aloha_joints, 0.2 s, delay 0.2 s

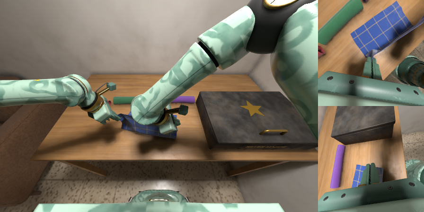R joints 126 -9 -128 108 130 -99 37, 408 -78 132, 26 -56 -78, -96 -20 -17, 2. L joints 110 59 -112 128 99 -67 -148, 434 188 131, 19 -27 -94, -84 -54 -1, 2. Torso joints 278. Base. Head 0 50. Camera 168 0 529, 64 0 -77, 0 -100 0
[1.924, 1.025, -1.961, 2.233, 1.730, -1.174, -2.586, 0.02, 2.191, -0.150, -2.230, 1.890, 2.261, -1.734, 0.641, 0.02, 0.278, 0.000, 0.000, 0.000, -0.001, 0.872]

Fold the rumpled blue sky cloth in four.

[1.891, 0.958, -1.968, 2.115, 1.730, -1.122, -2.656, 0.01, 2.140, -0.136, -2.260, 1.831, 2.203, -1.731, 0.598, 0.00, 0.279, 0.000, 0.000, 0.000, -0.004, 0.872]
